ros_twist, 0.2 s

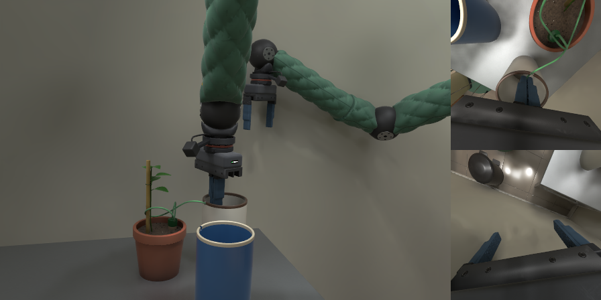R 813 85 1135, 0 0 -100, 0 100 0, 110. L 685 420 990, 0 0 -100, 98 -22 0, 1. Camera 198 992 1248, 62 -76 -18, -77 -64 5

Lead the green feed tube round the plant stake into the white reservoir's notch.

right_twist: {linear: {x: 0.000, y: -0.001, z: 0.000}, angular: {x: 0.00, y: 0.00, z: 0.00}}
right_gripper: {position: 0.110}
left_twist: {linear: {x: -0.009, y: -0.032, z: -0.016}, angular: {x: -0.01, y: 0.01, z: 0.25}}
left_gripper: {position: 0.000}
